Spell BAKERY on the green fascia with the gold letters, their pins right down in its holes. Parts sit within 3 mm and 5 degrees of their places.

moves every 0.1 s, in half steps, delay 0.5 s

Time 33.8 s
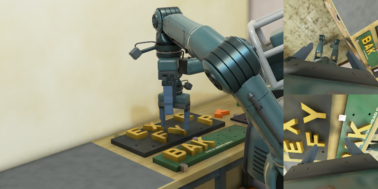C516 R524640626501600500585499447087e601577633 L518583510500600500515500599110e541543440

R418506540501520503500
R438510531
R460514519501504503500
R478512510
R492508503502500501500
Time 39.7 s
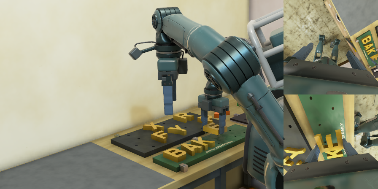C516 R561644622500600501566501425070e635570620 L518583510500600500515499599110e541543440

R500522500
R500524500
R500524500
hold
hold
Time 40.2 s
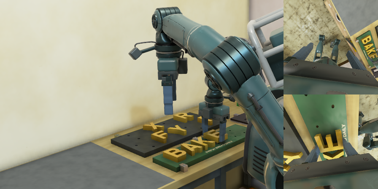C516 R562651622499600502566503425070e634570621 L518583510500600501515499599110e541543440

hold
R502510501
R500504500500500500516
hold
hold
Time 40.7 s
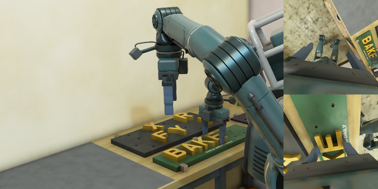C516 R562653622499600502566502425070e633571622 L518583510500600501515499599110e541543440

hold
R503498499
R503480499
R498458505
R487444534
R476444562498500499500
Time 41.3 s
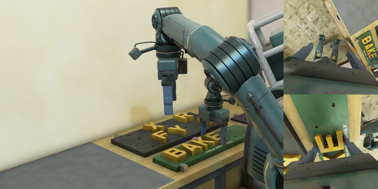C516 R561653622499600502566502425085e633571622 L518583510500600500515499599110e541543440

R469462583
R465480596500498500500
R463492602
R460496603
R461500601
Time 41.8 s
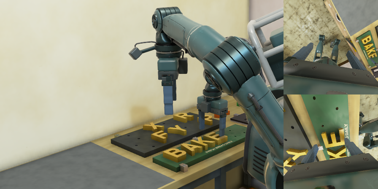C516 R560644627499600502566502425086e634570621 L518582510500600501515499599110e541543440

R462500599
R467500582500498500500
R472500566
R474500558
R478502554
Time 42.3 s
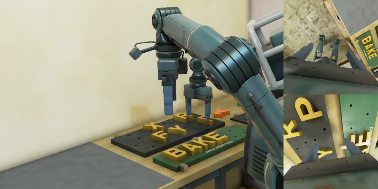C516 R550639653500600501566501425086e624577629 L518583510500600501515499599110e541543440

R481504551e456486500
R480502550e450466493
R478502549
R478510543502498501500
R484516536
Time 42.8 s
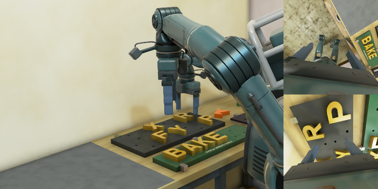C516 R542640673500600499566499425086e609590637 L518583510500600501515499599110e541543440

R490516522
R496512509
hold
hold
R509518500501504498500
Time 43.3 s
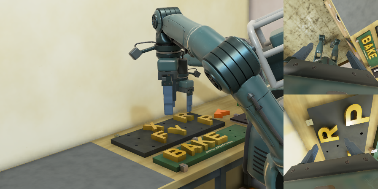C516 R538641684500600499567499425086e595585636 L518583510500600500515499599110e541543440

R516534498
R513538499500502500500
R507534499500502500492
R503526499
R500518500
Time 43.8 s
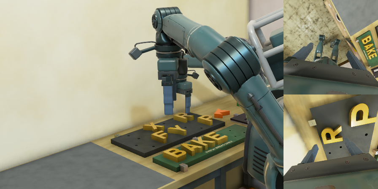C516 R537644687500600500566500425086e591585635 L518583510500600501515499599110e541543440

R500510500
hold
hold
R500498500500500500477
hold
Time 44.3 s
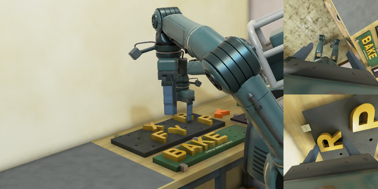C516 R539652687500600500565500424078e595589637 L518583510500600500515499599110e541543440

hold
hold
R500498500
R500482500
R503464497
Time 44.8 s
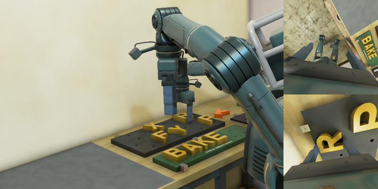C516 R539654687501600500565500424073e595589637 L518583510500600500515499599110e541543440

R513454482500498500500
R524452467e557518504
R527458464
R522476470
R518490475e530532502
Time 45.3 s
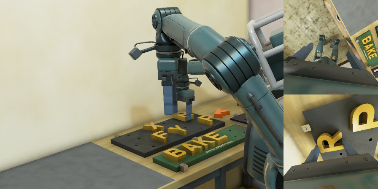C516 R539651687501600500565500424070e595589637 L518583511500600500515500599110e541543440

R518496475498500499500e529522500
R515494476
R515494476
R517494477
R519494471
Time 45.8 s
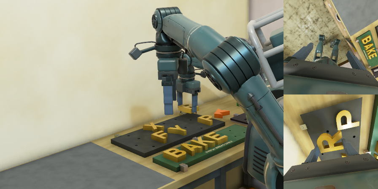C516 R544641679500600501565500424070e606594638 L518583510500600500515499599110e541543440

R535494448
R551496426
R560498415497502501500
R559500413
R557500412
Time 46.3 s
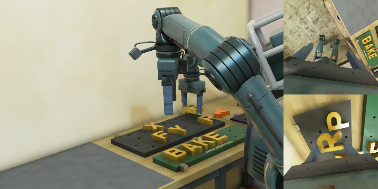C516 R549639673500600500566500425070e613592636 L518583510500600500515499599110e541543440

R554500415
R551504420
R545510430498498499500
R532514449
R518516469
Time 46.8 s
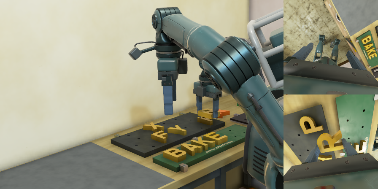C516 R561639655500600501566501425070e631577626 L518583510500600500515500599110e541543440

R508512486
R502508496
hold
hold
R500502500
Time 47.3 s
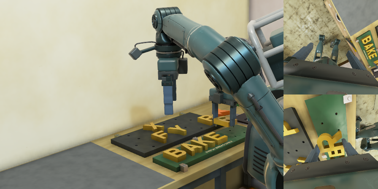C516 R574641635500600500566500425070e645572614 L518583510500600500515500599110e541543440

R502512501503502499500
R503526499504502500500
R501530498
R501526498
R500522500
R500518500
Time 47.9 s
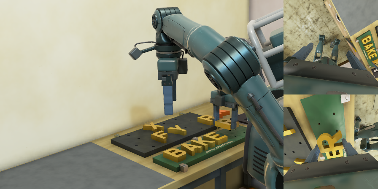C516 R575643634500600500566500425070e646572613 L518583510500600500515499599110e541543440

R500516500
R500524500
R500526500
R500526500
R500524500
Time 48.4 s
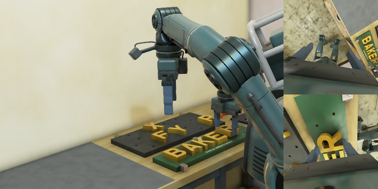C516 R575649633500600502566501425070e645572614 L518583510500600500515499599110e541543440

hold
hold
hold
R500508500
R502504501500500500516
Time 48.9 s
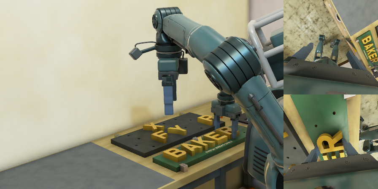C516 R575652633499600502566502425071e645572615 L518583510500600501515499599110e541543440

hold
hold
hold
R502502495
R502490496
R501476498
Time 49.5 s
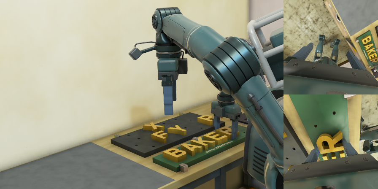C516 R575653633499600502566502425071e645573615 L518583510500600501515499599110e541543440

R502468501
R502468501500498500468
R502480501500486500500
R501494503500476500500
R503500503500470500500
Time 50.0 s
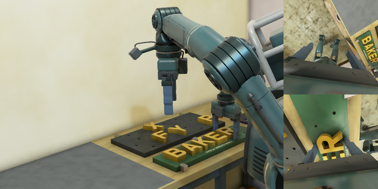C516 R575652633500600502566502425086e645572615 L518583511500600500515500599110e541543440

R503502503500468500500
R503500503498468499500
R505500504498470499500
R504502502500470500500
R504502502500468500500e507516503
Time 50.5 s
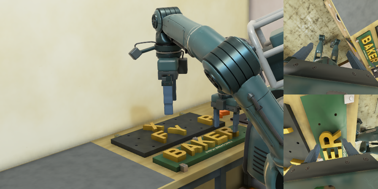C516 R575646634500600502573502432069e647572613 L518583510500600500515499599110e541543440

R502500501500468500500
R502500501500472500500
R502506501500482500500
R500514500
R500516500
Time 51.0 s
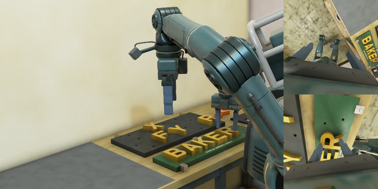C516 R576646635500600501588501453054e648574613 L518583510500600500515499599110e541543440

R500516500
R500522500
R500526500
R500526500
hold
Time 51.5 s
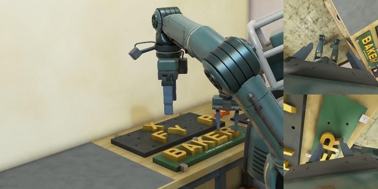C516 R577647635500600500597500475054e648577614 L518583510500600501515499599110e541543440

hold
R500530500
R500534500
R500536500
hold
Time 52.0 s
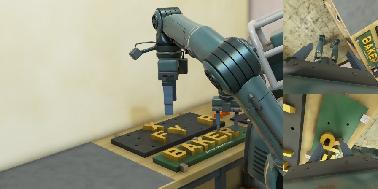C516 R577648635501600501597499475054e648577615 L518583510500600501515499599110e541543440

hold
R500514500499500502500
R500494500500502500533
R490476502500514500500
R475464506499526502500
R448466514499530502500
R423472520500530500500
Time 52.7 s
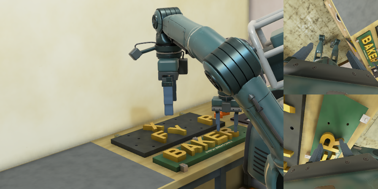C516 R577648635502600501597499475054e647577615 L518583510500600501515499599110e541543440

R406484523500530500500e422522561
R402492524500530500500e417536561
R401496525500530500500e413546557
R403500524502528501500e411562552
R422504517502524501500e425572541
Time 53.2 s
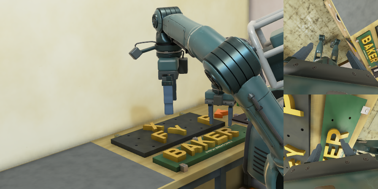C516 R571642636501600500592499460061e643576618 L518582510500600501515499599110e541543440

R440506512502518501500
R449504510501514503500
R456508511499512502500e433618516
R464514512e438596505
R471514507502502501500e461544500
